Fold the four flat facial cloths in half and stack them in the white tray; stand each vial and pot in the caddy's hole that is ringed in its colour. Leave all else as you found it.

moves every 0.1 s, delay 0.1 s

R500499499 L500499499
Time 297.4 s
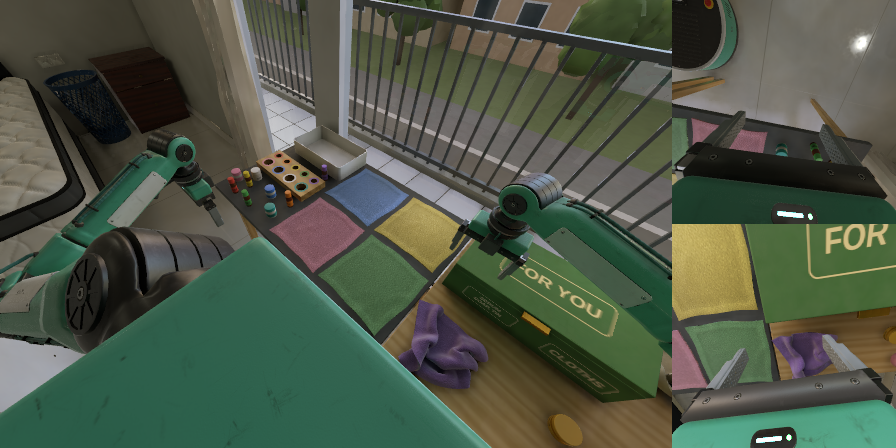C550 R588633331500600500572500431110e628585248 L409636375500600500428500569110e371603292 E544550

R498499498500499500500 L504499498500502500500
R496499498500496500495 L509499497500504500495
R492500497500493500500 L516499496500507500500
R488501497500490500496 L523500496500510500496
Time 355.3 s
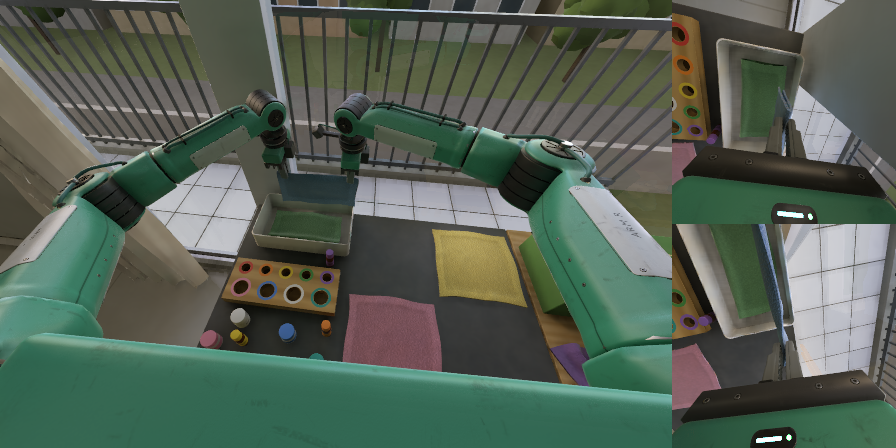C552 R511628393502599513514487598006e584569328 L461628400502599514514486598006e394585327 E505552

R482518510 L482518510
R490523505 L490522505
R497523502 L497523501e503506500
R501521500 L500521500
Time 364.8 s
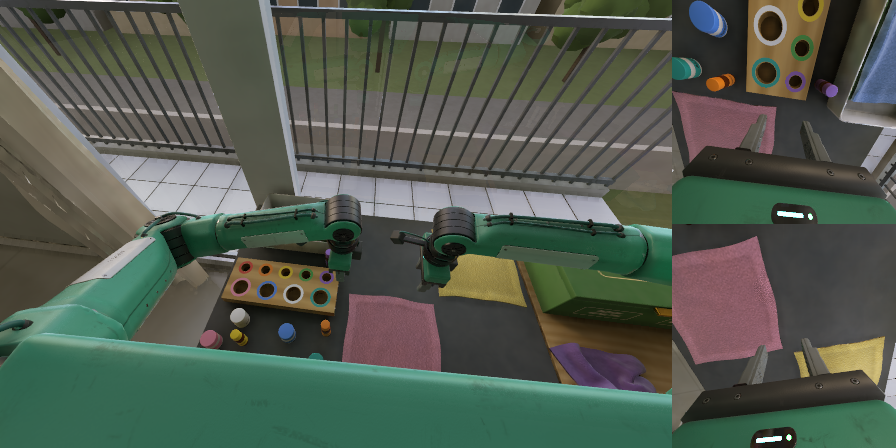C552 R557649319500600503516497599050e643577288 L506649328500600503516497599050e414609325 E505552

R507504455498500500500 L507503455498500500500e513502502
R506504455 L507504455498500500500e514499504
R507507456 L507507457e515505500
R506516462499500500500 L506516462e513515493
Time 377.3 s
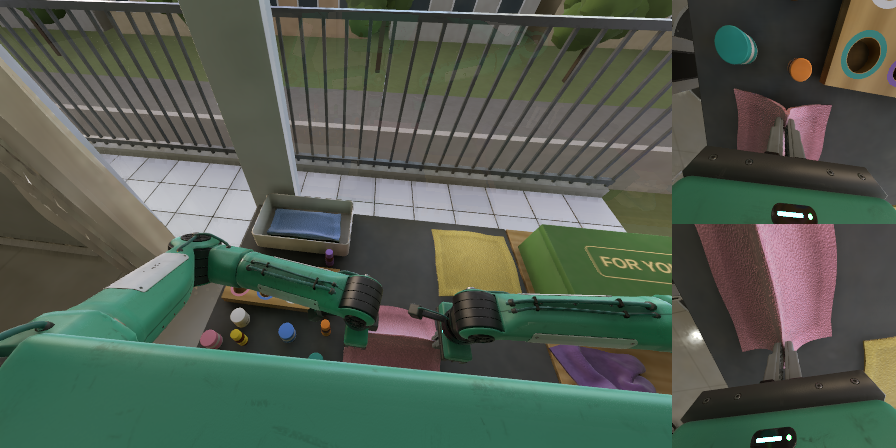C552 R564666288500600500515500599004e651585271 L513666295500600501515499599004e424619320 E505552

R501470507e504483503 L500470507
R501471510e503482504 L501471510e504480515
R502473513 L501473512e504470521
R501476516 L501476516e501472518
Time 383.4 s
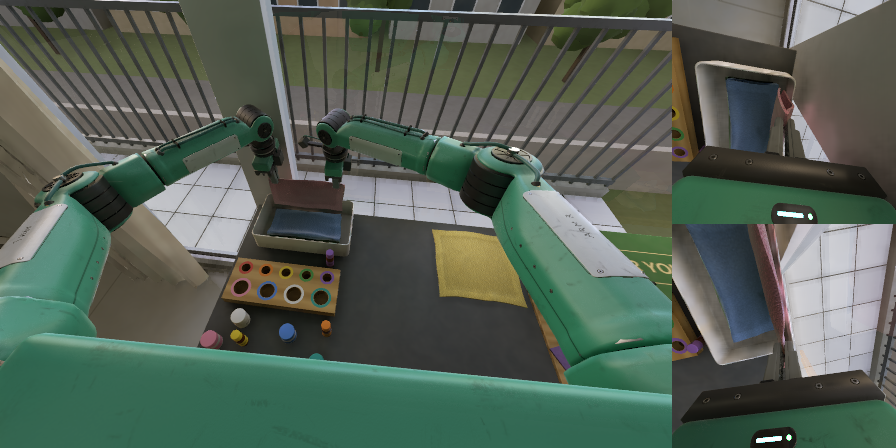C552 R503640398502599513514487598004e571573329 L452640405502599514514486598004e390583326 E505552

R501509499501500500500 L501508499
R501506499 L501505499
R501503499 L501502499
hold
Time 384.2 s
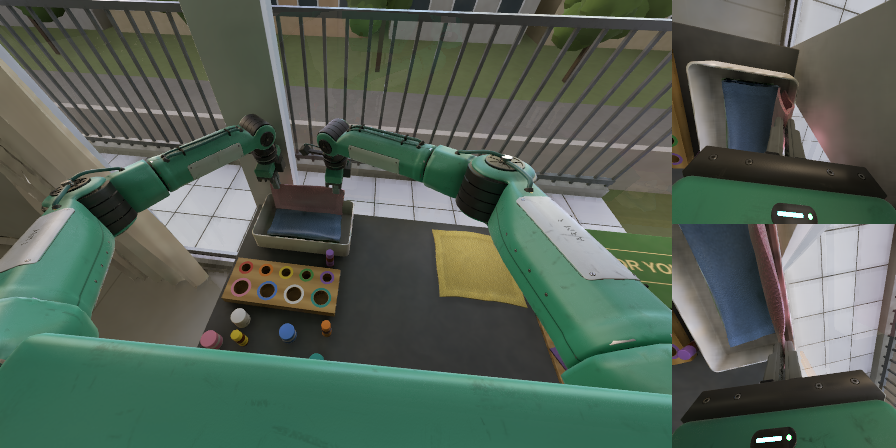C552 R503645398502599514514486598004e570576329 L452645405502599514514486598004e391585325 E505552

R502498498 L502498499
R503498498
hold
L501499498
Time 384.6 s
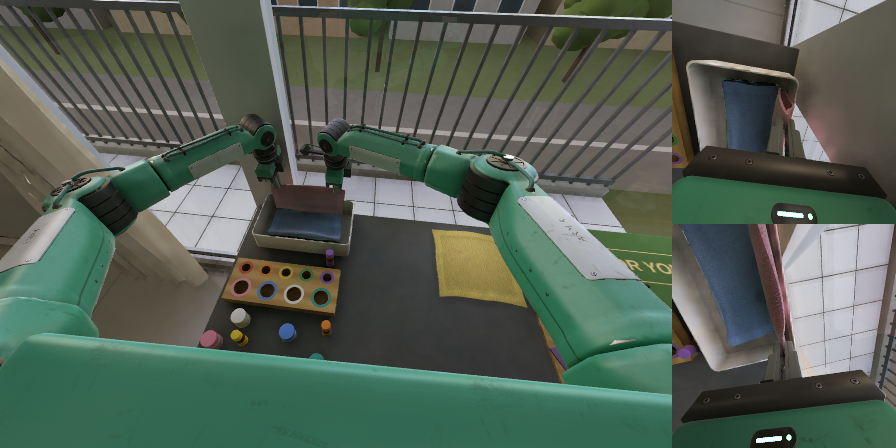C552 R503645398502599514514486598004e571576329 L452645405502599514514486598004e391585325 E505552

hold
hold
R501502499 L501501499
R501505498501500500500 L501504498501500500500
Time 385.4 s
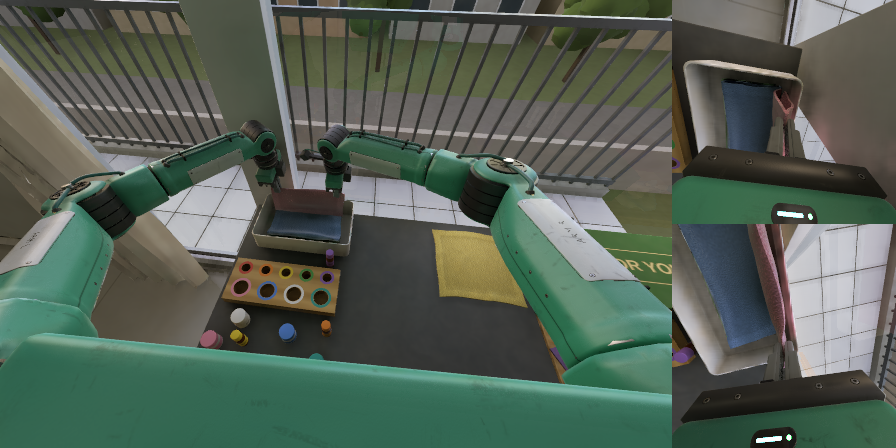C552 R503648396502599516514484598004e572577329 L452648403502599516514484598004e390586324 E505552

R500507488502500500500 L499506488
R500507488502500500500 L499507488502500500500
R499508488502500500500 L499508488502500500500
R499508489502500500500 L499508488502500500500
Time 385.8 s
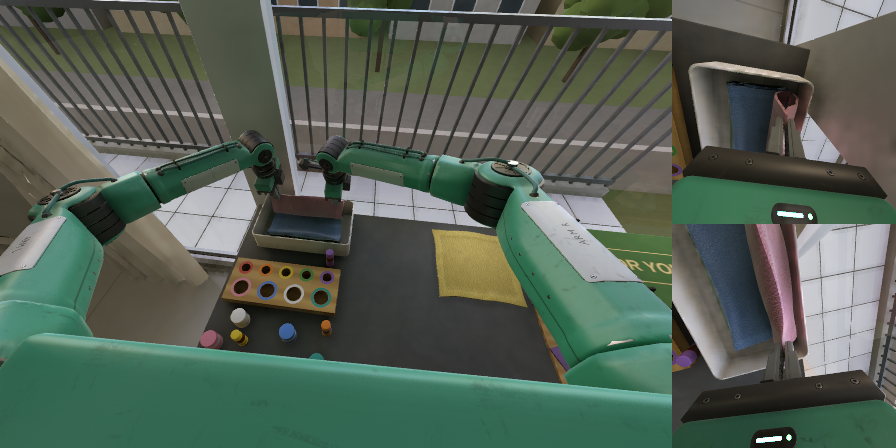C552 R502652392502598518514482597004e575579328 L451652399503598519514481597004e386588321 E505552

R500508489502500500500 L499507489502499500500
R500508490502500500500 L500508489502500500500
R499509489502500500500 L500509490502500500500
R499509489503500499500 L499509490502500500500
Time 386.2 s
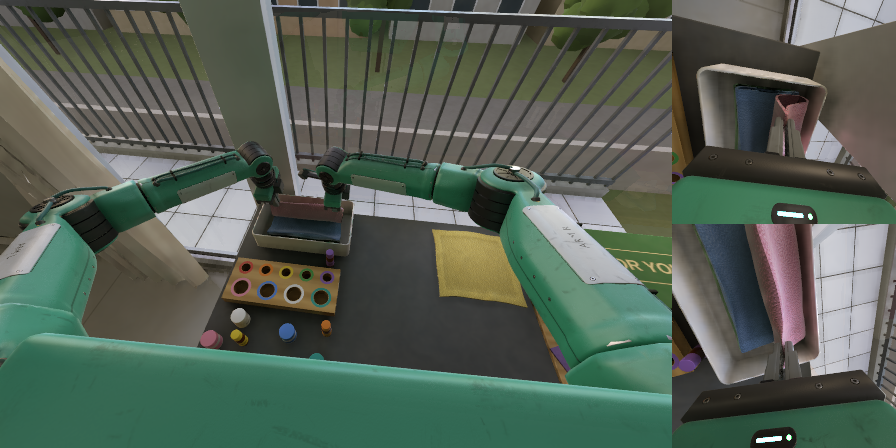C552 R502656388503598521514479597004e577581327 L451656395503598521514479597004e383590318 E505552

R500509489 L499509490503500500500
R500509490502500500500 L499508489
R500508490502500500500 L500508489502500499500
R500508489503500500500 L500508490502500499500
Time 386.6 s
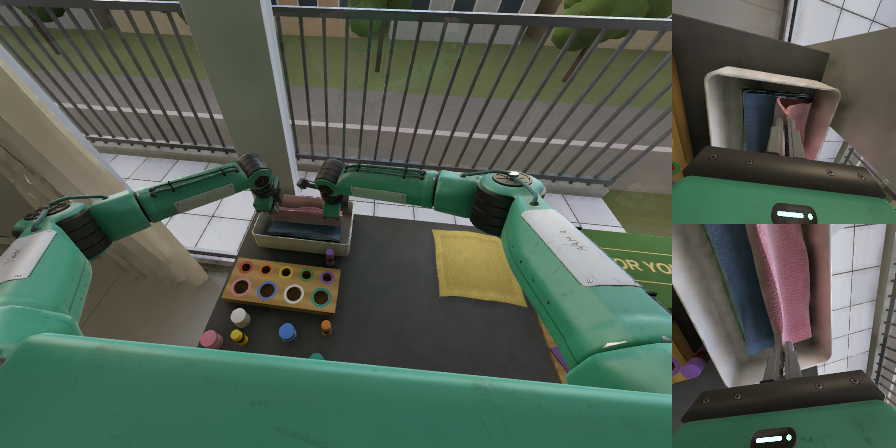C552 R501660383503597523514476596004e578584326 L450660390503597524514476596004e380592315 E505552

R499508489 L499508490502500500500
R499508489502500500500e500503499 L499507489503500500500
R499508488502500500500e500503499 L499508488
R499507488502500499500e499503499 L499507488502500500500
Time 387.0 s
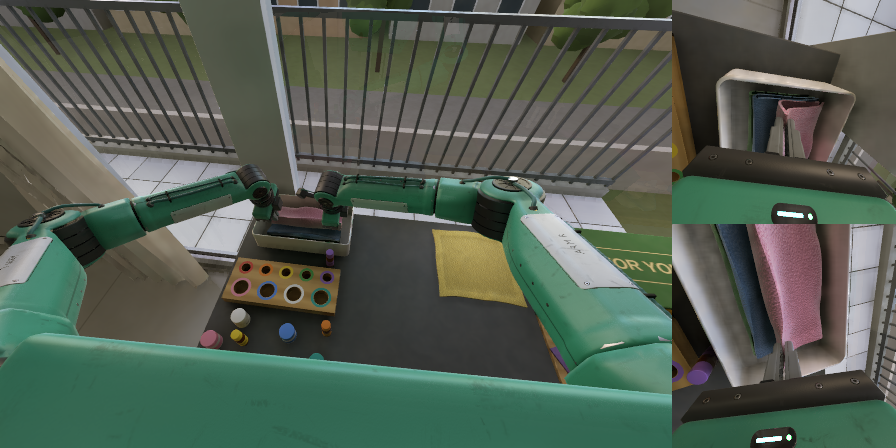C552 R500665379503596526514474595004e579585326 L450664386504596527514473595004e377593312 E505552

R500507488502500499500 L499507489502500500500
R500507489502500500500 L499507488502500500500
R500506490502500500500 L499506489502500500500
R499505491502500500500 L500504492502500500500
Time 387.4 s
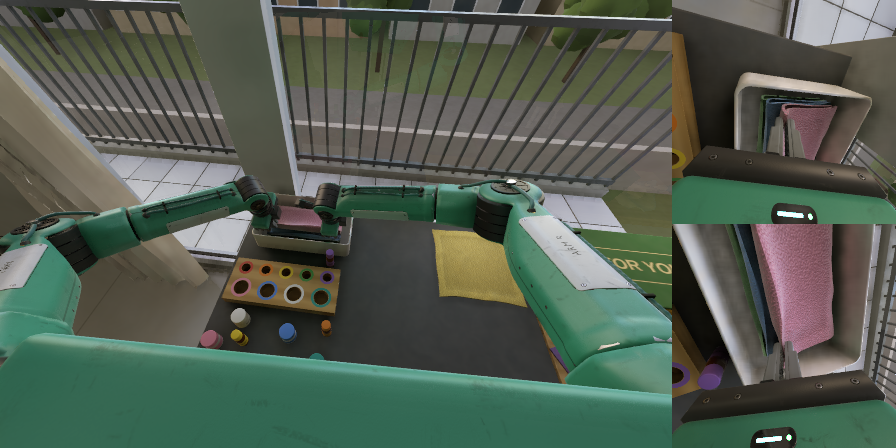C552 R500668374504596529513471595004e580587325 L449668381505596529514471595004e375595309 E505552

R499503494 L500504494
R500502495501500500500 L500503495501500500500
hold
R501500498
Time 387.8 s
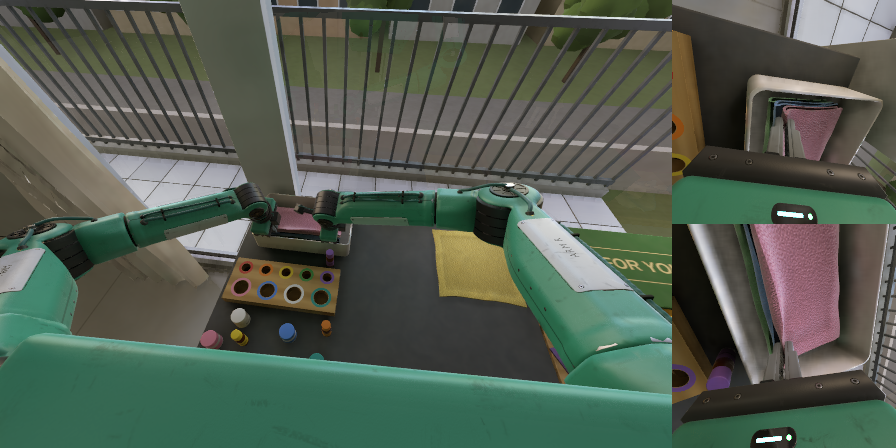C552 R499670372504595530513469594004e580588325 L449670379505595531514469594004e374596307 E505552

hold
hold
hold
R501499499500500500514 L500498499500500500514
hold
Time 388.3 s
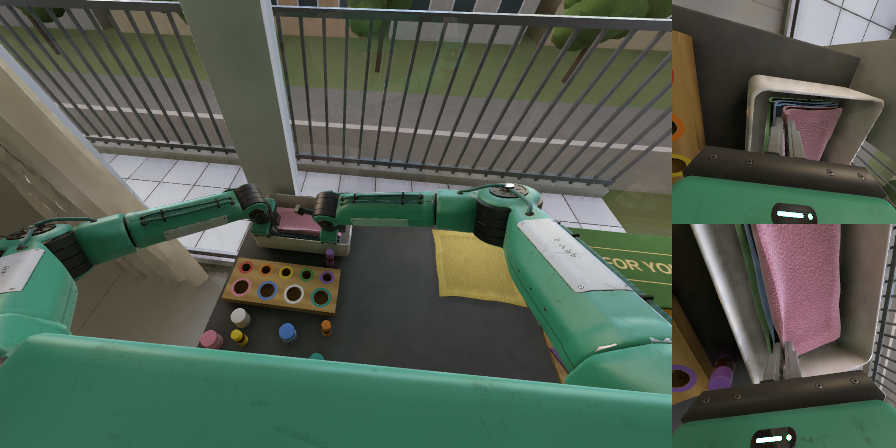C552 R499670372504595530513469594009e580589325 L449670379505595531514469594004e374596307 E505552

hold
hold
R500499499501500500510 L501499499501500500510
hold
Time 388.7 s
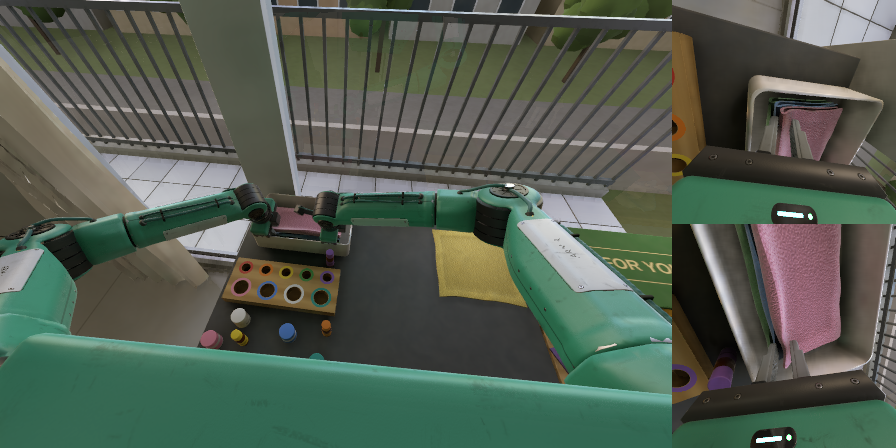C552 R500670372504595530513469594027e580589325 L448670379505595531514469594028e374596307 E505552

hold
R501497498 L501498498
R501496497 L501496497
R501493496 L500493495
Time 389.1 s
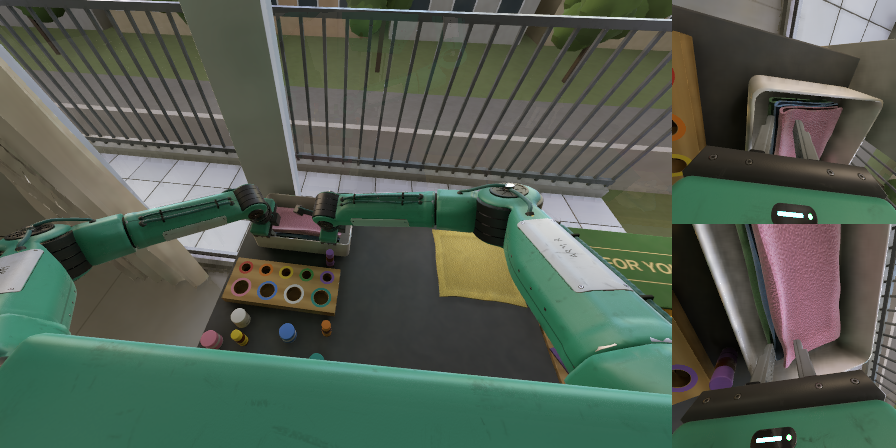C552 R499670371504595531513469594028e580588325 L449670378505595531514468594028e373596307 E505552

R500490494 L500490494
R500487494 L500487495
R501485495 L500484495
R501480496 L500480495
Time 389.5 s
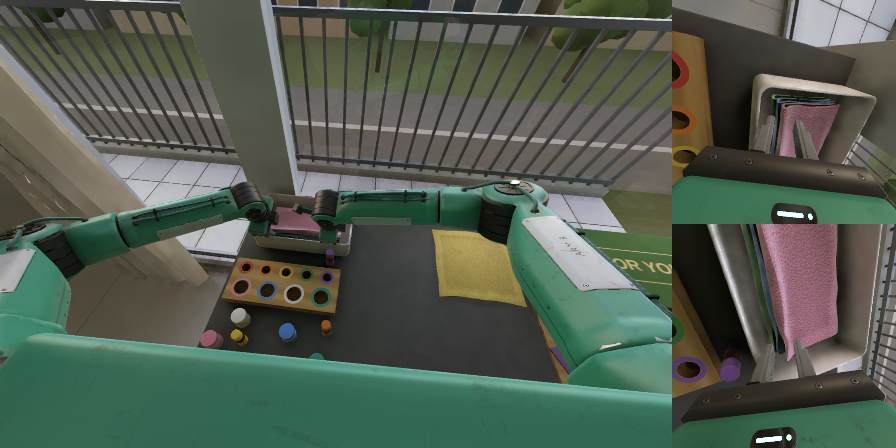C552 R499666369504595531513469594028e581587325 L448666377505595531513468594028e372594306 E505552

R501477496 L500477496
R500484497 L501484497
hold
hold
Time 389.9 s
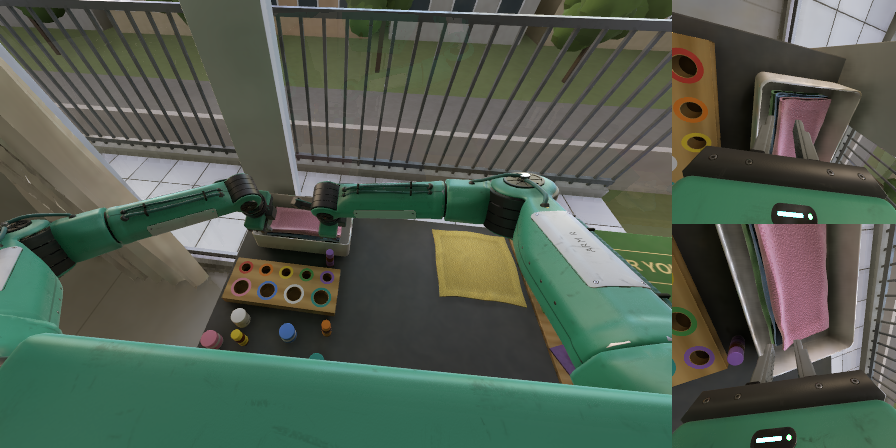C552 R499659368504595531514469594028e583583326 L448659375505595531513468594028e370591306 E505552

L500499500
hold
hold
R501490497 L501489498
R502479496e503487503 L502479496
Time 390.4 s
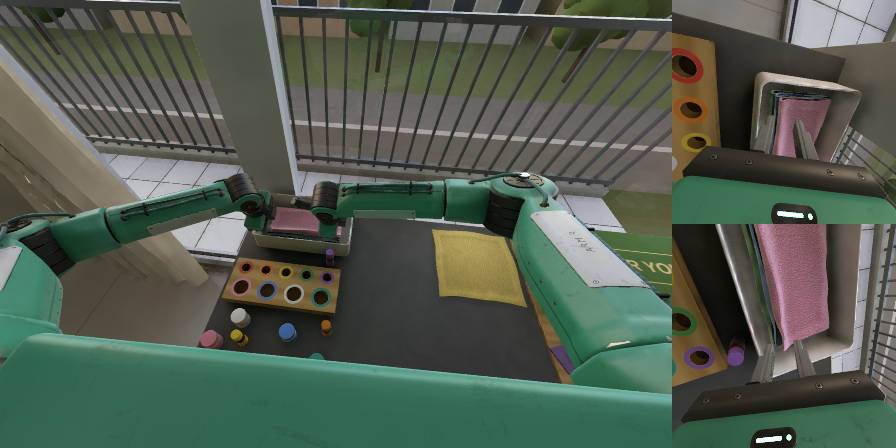C552 R499659368504595531513469594028e583583326 L448659376505595531513468594028e370591306 E505552

R509469495499500500500 L509469494499500501500e501487508
R519466493497500500508 L518466492497500501507
R532474494496500501500 L532474493496500501500
R541487494495500501509 L542487494495500501506
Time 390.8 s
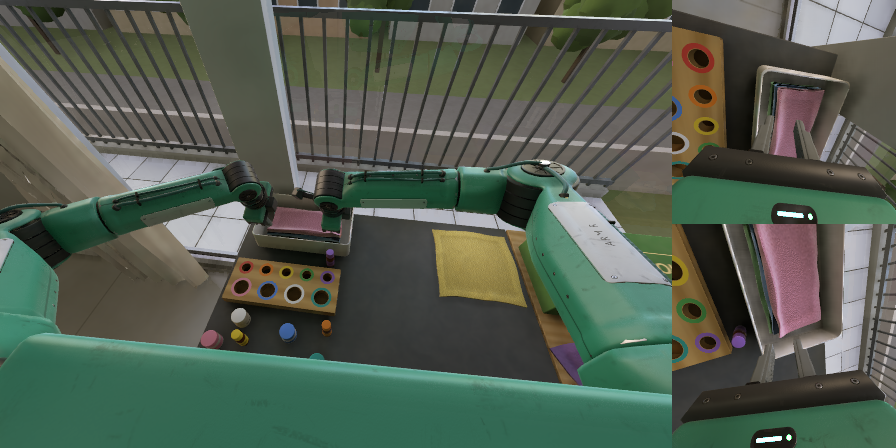C552 R503647367504596529513471595032e589576326 L452647374504595530513470594035e371587309 E505552

R545496495494500501500 L546495495494500501500
R546499495494500501505 L546498495494500501505
R546500495494500500500e537494484 L546499495494500500500
R546499495494500500504 L547499495495500500504
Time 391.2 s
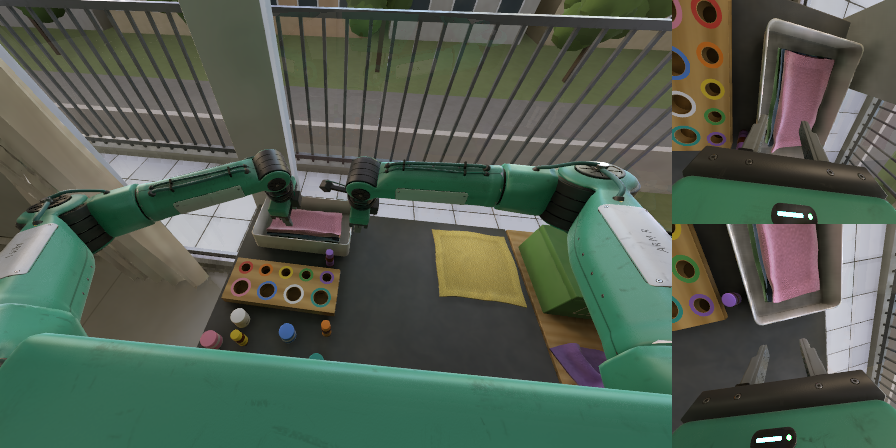C552 R521644364503598521514478597046e605574321 L470644371503598522514478597046e384589320 E505552

R546499496495501501500 L546499495495501501500
R546500495495501501500 L547499494494501501500
R546500495494500500500 L547499495494500501500
R545499495494500500500 L546499495495500501500
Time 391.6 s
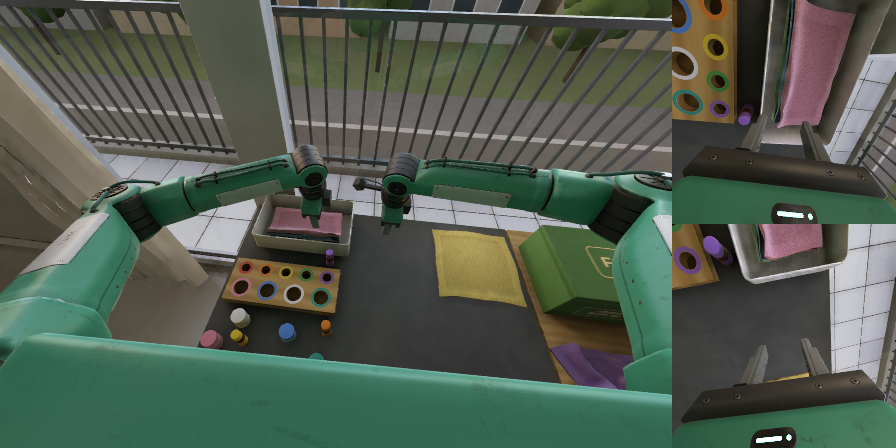C552 R541644362501599514515486598050e620572312 L490644370502599513515487598050e402592329 E505552

R545499495494500501500e526493480 L545499495495500500500
R545499495494500501500 L545498495495500500500e546498512
R545499496495500500500 L545498495495500500500
R545499496495500500500 L546499495495500500500
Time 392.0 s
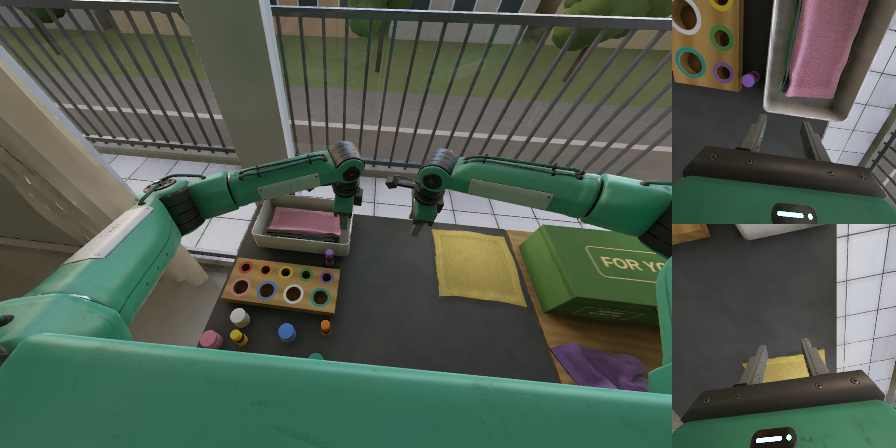C552 R560644361500600505514495599050e632569303 L510644368501600505514495599050e421593334 E505552

R545499496 L546499496
R544499497 L544498496
R538499496 L538499496
R531499497 L531499497
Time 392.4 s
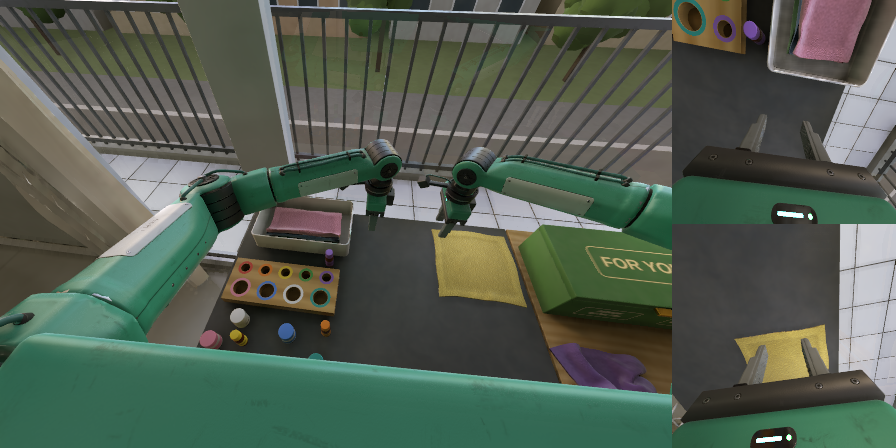C552 R580644359500600500514500599050e641568292 L530644366500600500514500599050e441593336 E505552

R522499498 L523499498
R515499499 L516499499500500500500
R508498499 L508499499
hold
